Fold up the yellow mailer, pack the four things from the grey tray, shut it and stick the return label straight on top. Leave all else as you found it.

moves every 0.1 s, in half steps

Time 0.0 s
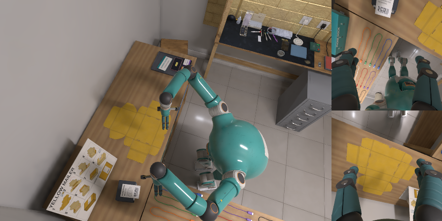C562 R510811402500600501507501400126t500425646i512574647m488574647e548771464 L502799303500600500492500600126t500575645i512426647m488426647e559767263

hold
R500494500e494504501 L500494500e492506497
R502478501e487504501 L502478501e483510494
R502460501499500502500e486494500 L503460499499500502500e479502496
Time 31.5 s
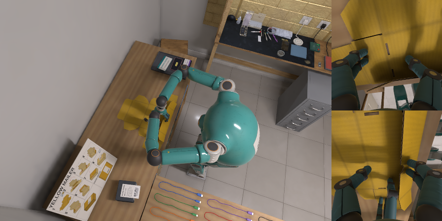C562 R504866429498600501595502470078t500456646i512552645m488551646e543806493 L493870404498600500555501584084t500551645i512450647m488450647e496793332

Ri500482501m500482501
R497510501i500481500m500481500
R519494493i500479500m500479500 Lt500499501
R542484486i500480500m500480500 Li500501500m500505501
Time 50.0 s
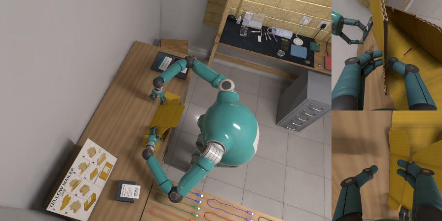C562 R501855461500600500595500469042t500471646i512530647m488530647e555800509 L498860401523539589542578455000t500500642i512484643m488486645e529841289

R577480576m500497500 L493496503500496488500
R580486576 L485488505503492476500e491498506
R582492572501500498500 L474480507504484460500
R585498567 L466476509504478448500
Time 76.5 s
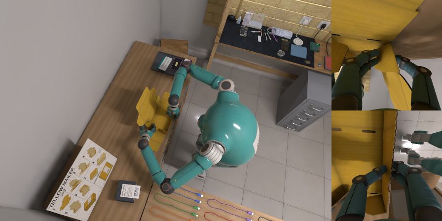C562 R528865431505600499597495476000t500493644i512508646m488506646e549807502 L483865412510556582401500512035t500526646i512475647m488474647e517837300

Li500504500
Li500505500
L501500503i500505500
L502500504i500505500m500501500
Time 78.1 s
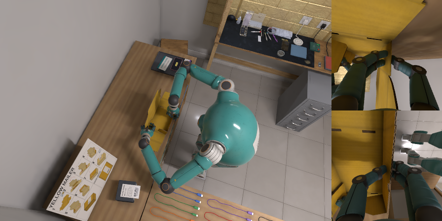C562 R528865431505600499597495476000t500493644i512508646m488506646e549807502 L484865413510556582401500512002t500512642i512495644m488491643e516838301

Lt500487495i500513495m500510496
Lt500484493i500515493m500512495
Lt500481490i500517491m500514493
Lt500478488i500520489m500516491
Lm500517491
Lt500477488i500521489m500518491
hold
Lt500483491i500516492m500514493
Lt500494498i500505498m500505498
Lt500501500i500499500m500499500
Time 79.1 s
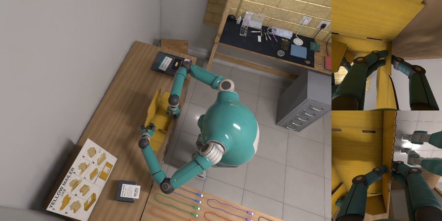C562 R528865431505600499597495476000t500493644i512508646m488506646e549807502 L484865413510556582401500512002t500512643i512496645m488491644e516837301

Lt500502500i500498500m500498500
Lt500503500i500497500m500496500
Rt500525486i500472483 Lt500503500i500496500m500495500
Lt500508501i500485501m500490502
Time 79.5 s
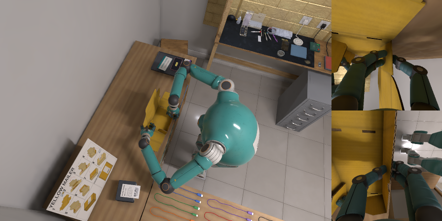C562 R528865431505600499597495476000t500493644i512508646m488506646e549807502 L484865413510556582401500512010t500516644i512492645m488487644e516837301

Lt500510501i500482501m500489502
Lt500510502i500487502m500489503
Lt500504501i500495501m500491502
Lt500498501m500497501
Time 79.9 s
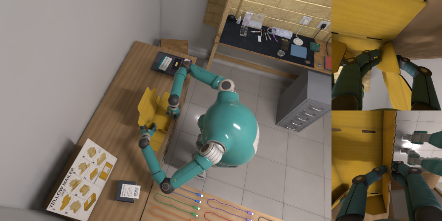C562 R528865431505600499597495476000t500493644i512508646m488506646e549807502 L484865414510556583401500512034t500527645i512477647m488475647e516838301

Lt500494499i500504499m500505499
L502500501m500507499
L508500503t500493498i500506499m500508498
L513498501t500494498m500506499
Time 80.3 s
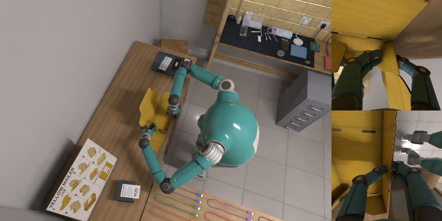C562 R528865431505600499597495476000t500493644i512508646m488506646e549807502 L484865414510556583401500512027t500523645i512480646m488478646e517838301

L507500485t500495499m500503500
L494500468
L484500454t500498500m500502500
L479500442498498499500t500499500
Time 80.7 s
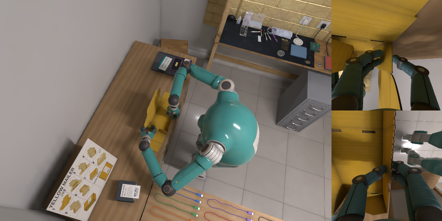C562 R528865431505600499597495476000t500493644i512508646m488506646e549807502 L484864408510556582401500512020t500520644i512484645m488482646e519837297

L481498420494492499500i500497501m500499500
L487494400488486500500t500504501i500494501m500496500e536450431
L491496390486484500500m500496501e542436425
L491500390486484500500e547436433
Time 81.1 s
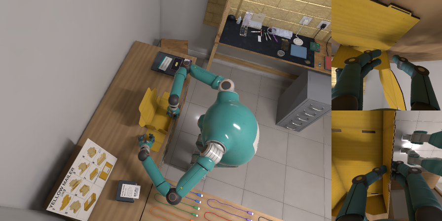C562 R528865431505600499597495476000t500493644i512508646m488506646e549807502 L481864388503562579400501503025t500522645i512479646m488480646e526827283

L495508391487482499500e551436440
L499514396487482499500m500499500
L503518408488486500500
L503516427490488501500
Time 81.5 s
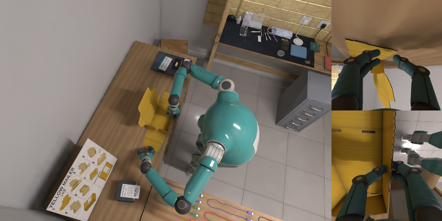C562 R528865431505600499597495476000t500493644i512508646m488506646e549807502 L480866368494568573400501491028t500523645i512478646m488478647e537814272

L500510458
L500504486
L498502499498500499500
hold
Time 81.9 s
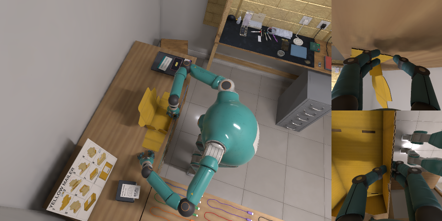C562 R528865431505600499597495476000t500493644i512508646m488506646e549807502 L480868360491571570401500487028t500523645i512478646m488478647e540811270

hold
L482472533503510499500
L463444567506520499500
L455432580507526500500
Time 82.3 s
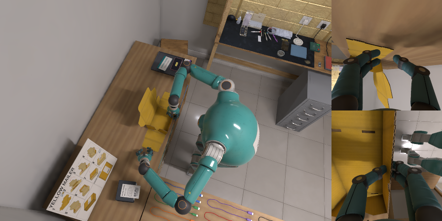C562 R529865431505600499597495476000t500493644i512508646m488506646e549807502 L477862367496569572400500494028t500523645i512478646m488478647e534815274

L457434580507526500500
L457434580507526500500
L461436582506526499500
L473446589506526499500e428506589
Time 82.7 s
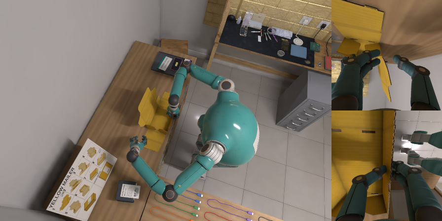C562 R528865431505600499597495476000t500493644i512508646m488506646e549807502 L469848384511566575401501514028t500523645i512478646m488478647e517822291

L490460595507524500500e440504585
L514478591507522500500e458510571
L533494575506518499500e477514549
L550500536503510499500e500512504
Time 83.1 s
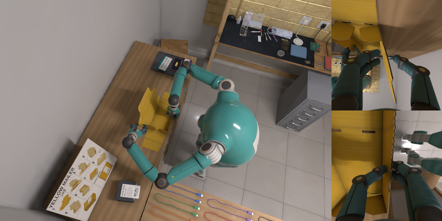C562 R528865431505600499597495476000t500493644i512508646m488506646e549807502 L471842403525562574405501531028t500523645i512478646m488478647e507824307

L559500499e518506467
L558500482e527500453
L545500481e525496459
L512502472500494500500
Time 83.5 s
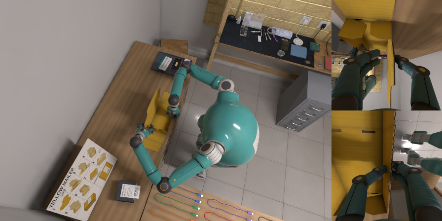C562 R528865431505600499597495476000t500493644i512508646m488506646e549807502 L483842401525562574405500532029t500523645i512478646m488478647e512824299

L480504460498488499500
L469512433496482500500
L473524410493476500500
L488544405492472502500e561470425
